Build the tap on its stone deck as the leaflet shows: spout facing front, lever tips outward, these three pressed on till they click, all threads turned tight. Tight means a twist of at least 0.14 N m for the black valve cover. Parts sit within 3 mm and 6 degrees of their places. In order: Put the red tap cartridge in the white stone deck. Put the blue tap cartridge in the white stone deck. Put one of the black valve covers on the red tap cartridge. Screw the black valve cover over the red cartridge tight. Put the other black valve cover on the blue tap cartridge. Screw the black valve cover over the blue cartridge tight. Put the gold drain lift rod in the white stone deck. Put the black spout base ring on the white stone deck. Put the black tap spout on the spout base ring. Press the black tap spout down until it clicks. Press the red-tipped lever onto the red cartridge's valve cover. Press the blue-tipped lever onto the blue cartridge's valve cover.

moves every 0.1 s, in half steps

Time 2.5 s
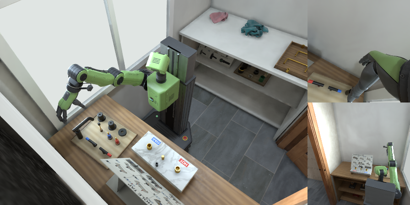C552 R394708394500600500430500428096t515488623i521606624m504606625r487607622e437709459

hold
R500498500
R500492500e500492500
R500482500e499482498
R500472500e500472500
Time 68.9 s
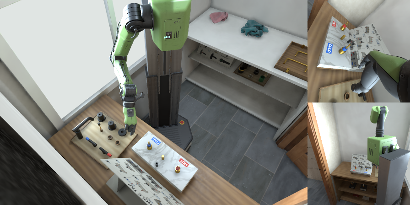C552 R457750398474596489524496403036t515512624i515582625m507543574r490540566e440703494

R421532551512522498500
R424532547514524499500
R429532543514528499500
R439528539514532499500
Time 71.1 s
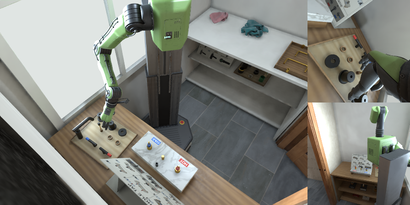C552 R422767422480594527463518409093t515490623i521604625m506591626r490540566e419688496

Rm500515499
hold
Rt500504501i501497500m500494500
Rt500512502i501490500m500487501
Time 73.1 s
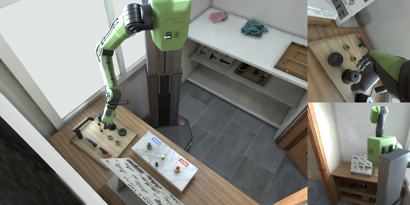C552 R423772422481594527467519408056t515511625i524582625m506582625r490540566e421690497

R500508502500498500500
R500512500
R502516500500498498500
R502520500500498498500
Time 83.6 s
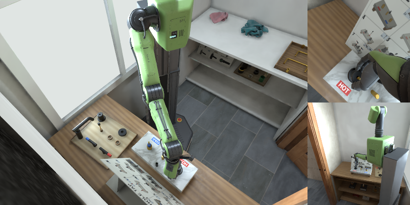C552 R522760342534584541452553431038t515515625i524567625m506570624r489543556e494690409

R500510510520590502500
R502510512514590504500
R504510512508588504500
R506508512504588502500
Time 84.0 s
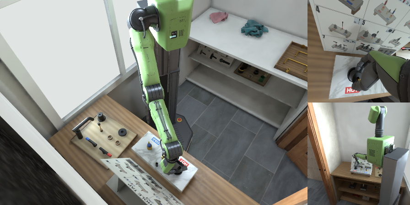C552 R521760343554582518420556481038t514515625i524567625m506570624r489543556e494691409

R508508512502588502500
R510508510502588502500
R512508508504586504500t505522496i499497499
R514508506504586504500
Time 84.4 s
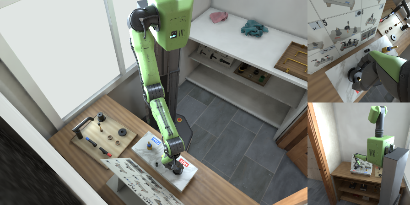C552 R521760344553584487421555528038t513515625i524567625m506570625r489543556e495694413

R514508504502586504500
R514508502500574504500
R512510500500558502500t507520496i499495499
R508510498500534502500
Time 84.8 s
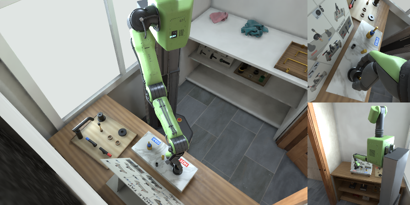C552 R522760345533586460451552570038t514517625i524569625m506571625r489543556e498693414

hold
R504510494
hold
Rt502515498i499495500m500493499
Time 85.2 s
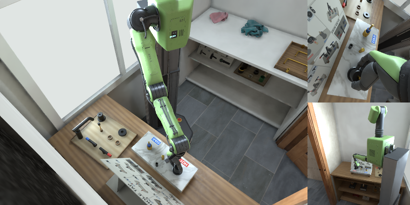C552 R522760345530586459455551573038t516517625i524569625m506571625r489543556e499693414

Rt500505500i500498500m500498500
Rt500499500i500501500m500501500
Rt500498500i500502500m500503500
Rt500497500i500503500m500504500
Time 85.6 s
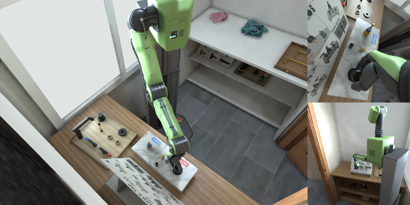C552 R522761345530586459455551573042t516515625i524571625m506573625r489543556e499693414

Rt500497500i500504500m500504500
Rt500496500i500510500m500509500r500498504
Rt500498500i499511500r500499505
Ri499507500m501504500r501499505
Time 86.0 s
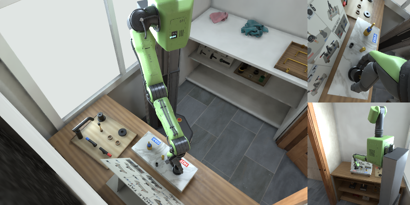C552 R522761344530586458455551573057t515511625i524583625m506582625r489542560e499693414

Ri500501500r501499506
R500500498500496500500t500496499i500503500m500504500
R498498496500472498500t500495499i500504500m500505500r500499504
R494494494500444496500
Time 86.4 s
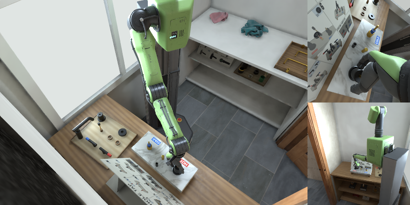C552 R522760344537585464445552565064t515507624i524586625m506586625r490540566e498693413

R492496492500420494500t500498500
R494500490498404494500
R496500490496398494500
R498500490496396494500
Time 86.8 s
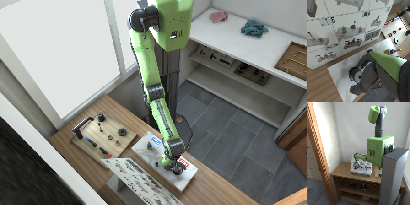C552 R522760343556583497418556512066t515506624i524587625m506587625r490540566e495693412

R502500490494396496500
R502500490494396496500
R504500492494394498500
R506500492494392498500
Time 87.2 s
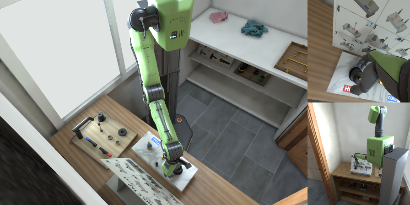C552 R522760343544582536436557448066t515506624i524587625m506587625r490540566e495690408

R508500496494392500500
R510498496492392502500
R512500498494392502500
R512500500494392504500
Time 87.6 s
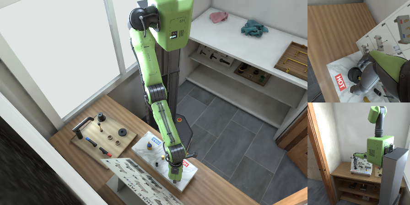C552 R523760342504585553495553415066t515506624i524587625m506587625r490540566e497685404

R512500502496390504500
R512500506496390506500
R512498506498390506500
R508502510500390508500
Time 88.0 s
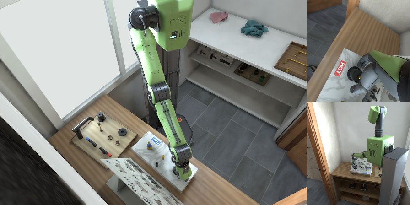C552 R523760343461585535558553438066t515506624i524587625m506587625r490540566e502681402

R508500510500390506500
R506500510502388506500
R502500512502390506500
R500500510504390504500
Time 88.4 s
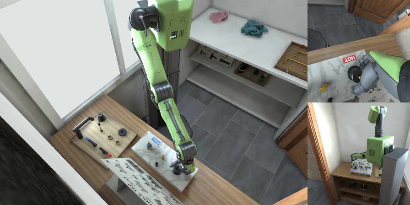C552 R524760344444583494583556501066t515506624i524587625m506587625r490540566e504683405

R496502512506390504500
R494498508506392504500
R492500508506394502500
R492500506506394500500t500505500i500496500m500496500
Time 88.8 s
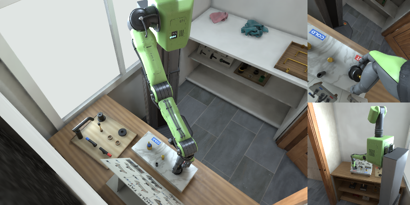C552 R523760344464583457553556563066t515506624i524587625m506587625r490540566e504687409

R490500504508394500500t500506500i500495500m500495500
R488500502508396498500t500506500i500495500m500495500
R488504500506410498500t500504500i500498500m500499500
R490510498504430498500t500508500i500496500m500497500r500501498
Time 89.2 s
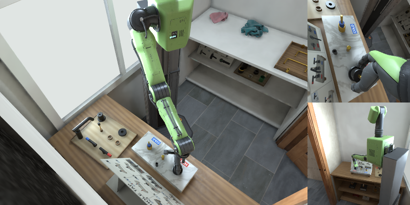C552 R523761344501585448498552585054t515513624i524582625m506582625r490540566e502691412

R494506498502460498500t500504500i500495500m500495500r500501500
Rt500504500i500495500
Rt500503500i500495500m500495500r500499501
Rt500499500i500495500m500495500
Rm500495500
Ri500495500m500501500
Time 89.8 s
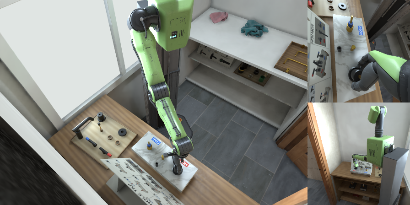C552 R523761345507586449489551585046t515515624i524577626m506575626r490540566e501691412

Ri500495500m500501500
Ri500494500
hold
Ri500493499
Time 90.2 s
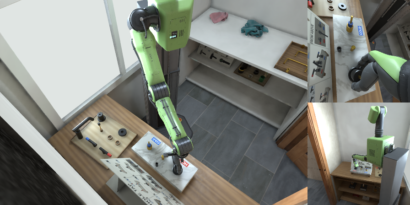C552 R523761345507586450489551585046t515515624i524576626m506576625r490540566e501691412

Ri500492499
Rt500501500i500498500m500499500
Rt500507499i499496499m500496499r500501499
Rt500508499r500500498
Rt500508499i499494499m500495499r500500497
Rt500508499m500494499r500500497
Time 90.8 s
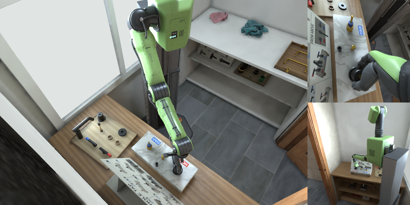C552 R523761345507586449489551585042t515518624i524573625m506576625r490540565e501691412

Rt500509499i499493499r500500497
Rt500510499m500493498r500500497
Rt501511499i499492499r500500497
Rt501512498m500492498r500501498
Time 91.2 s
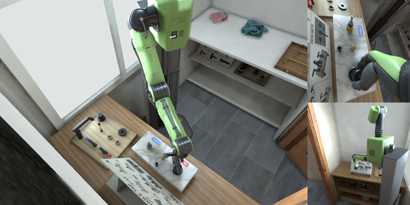C552 R523762345507586450489551585041t515519624i524573625m506576625r490540560e501691412

R502500496498504500500
R504498498496528500500t500514498i499491498m500491498r500501498
R508498500494556502500
R512498498494582502500
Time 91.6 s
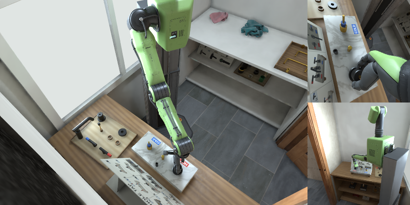C552 R523761345495585448506552585041t515518624i524572625m507576625r490541558e502691412

R514498496492598502500r500501498
R512500494490606502500
R510500490490608500500
R508500488490610498500
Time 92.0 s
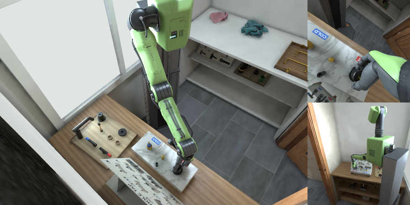C552 R524761345457583463562556555042t516517625i524572625m507576625r490542556e505687409

R506498486492610498500
R502498484492610496500t500517497i499494499r500501500
R498498484494610496500
R494498484496612496500
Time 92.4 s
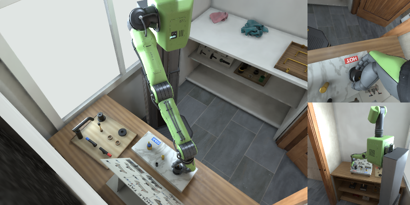C552 R524761344444583502582556489042t515516625i524571625m507575625r490543556e505683405

R492498484496612494500
R490498486498610494500
R488498488500610494500t501515497m499493498
R486498490502610494500t501513497i499495499
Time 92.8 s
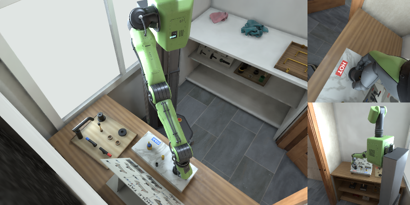C552 R524761344468586541548552429041t515518625i524571625m506575625r490543556e502682403

R484500492504610494500t501511498m500494498
R484500494504610496500t501513498m500493498
R484500498506610496500t501515497i499494499m500492498
R484500502508610496500t501516497
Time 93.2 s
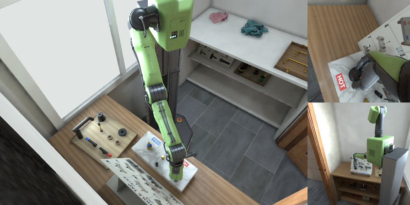C552 R523761343513585551482553417041t516517624i524571625m506575625r490543556e497686406

R486500504508608498500
R488502508508608500500t500516497
R492502510510608500500
R496500512510606502500
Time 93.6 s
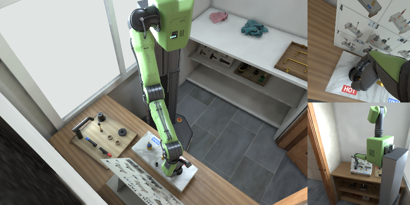C552 R522761343549583528429556458042t517516625i524571625m506574625r490543556e494691410

R500500512510606502500
R502500514508606504500
R506500514506604504500
R508500514504604504500
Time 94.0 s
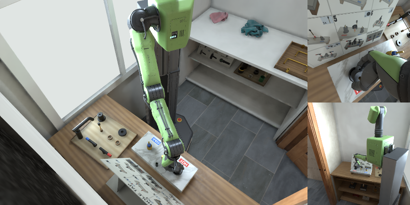C552 R522762343554583489420555525041t515516624i524570625m506574625r490543556e495693413

R510500512504602506500
R512500510502588504500
R512500508500570504500
R510500506500540502500
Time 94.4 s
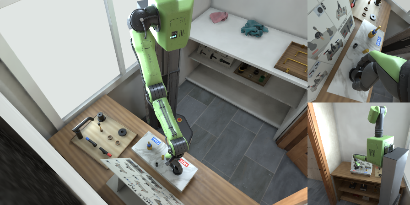C552 R522762344533586460451552570040t514518624i524570625m506575625r490543556e498693413

Rt502513498i499496499m500493498
Rt502510499i499497500m500494499
hold
Rt501508499i499497500m500495499
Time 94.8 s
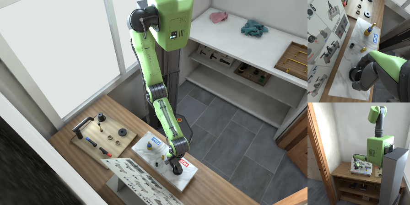C552 R522761344530586458455551573041t515518624i524572626m506575626r490543556e499693413

Rt500503499i500498499m500498499
Rt499499500i500500499m500501500
Rt499498500i500502500m500502500
Rt499497500i500503500m500504500
Rt499496500i500504500m500505500
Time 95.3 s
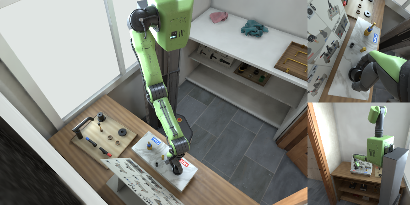C552 R522762344530586458455552573044t515516624i525574625m506577626r490543556e499693414

Rt500495500i499509500m500505500r500498504
Rt500497500i499509500m500503500r500499505
Ri499504500r500499505
Rr500499505
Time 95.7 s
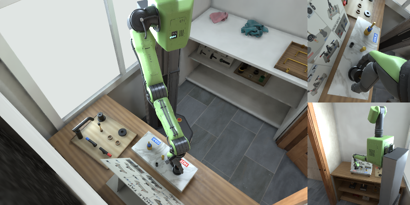C552 R523762344531586458455552573056t514512624i524583625m506582625r490542561e499693414

R500500500500496500500t501496500i500502500m501504500r500499505
R498496498500472498500t501495500i500505500m500506500r500499504
R496490496500444496500i500504500m500505500
R494492494500420494500m500502500
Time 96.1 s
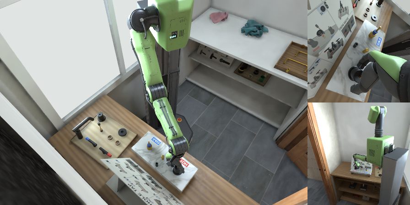C552 R523761344537585463445552565064t515508624i524586625m506586625r490541566e498693414

R494498492498404494500t500499500
R496502490496398494500
R498502490496396494500
R500500490494396496500
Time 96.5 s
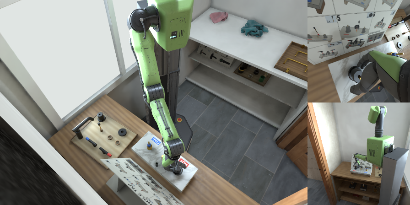C552 R522761344556583503417556504066t515506624i524587625m506587625r490540566e495693412

R502498490494394496500
R504500492494394498500
R506500492492394498500
R508498494492392500500
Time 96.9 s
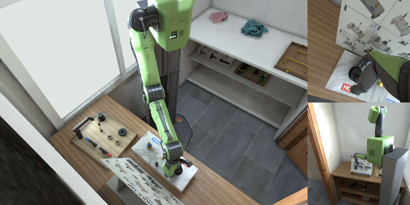C552 R522760343544582536436557448066t515506624i524587625m506587625r490540566e495690408

R510498496494392502500
R512498498494392502500
R512500500494390504500
R512500502496390506500
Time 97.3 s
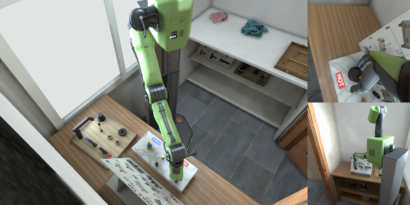C552 R523760343498585552504552415066t515506624i524587625m506587625r490540566e498685405

R512498504496390506500
R512500508498390506500
R510500510498390506500
R508500510500390506500
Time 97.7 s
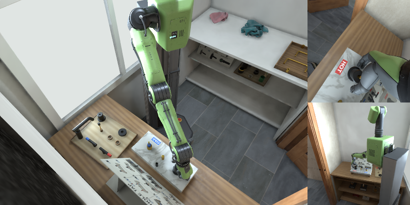C552 R524760343457585530564552444066t515506624i524587625m506587625r490540566e502682404

R504502512502390508500
R502500510502390506500
R500502512504390506500
R498500510506392504500
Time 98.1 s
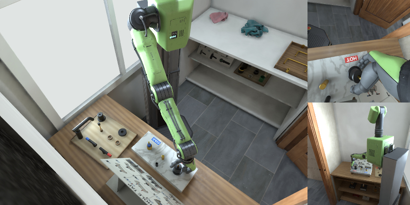C552 R524760344445582488582556510066t515506624i524587625m506587625r490540566e505685407

R494500510506392504500
R492498508506392502500
R492500506506392500500t500505500i500496500m500496500
R490500504506394500500t500506500i500495500m500495500
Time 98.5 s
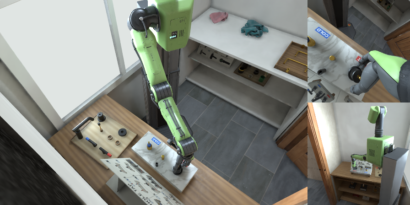C552 R524760345469583454546556569064t515507624i523586625m506586625r490540566e504689411

R488500502506398498500i500495500m500495500
R490504498506412498500t500504500i500499500m500498500
R490508496504430498500t500508500i500497500m500496499r500500498
R494506498502460498500t500504500i500495500m500495500r500499500
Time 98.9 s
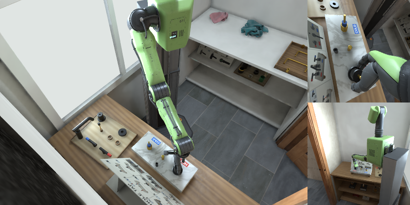C552 R523761345504585448494552585052t515515624i523582625m506581625r490540566e501692413

R498502500500486500500t500504500m500495500r500500501
R500500500500498500500t500503500i500495500m500495500r500500501
Rt500499500i500495500m500495500
Ri500495500m500495500
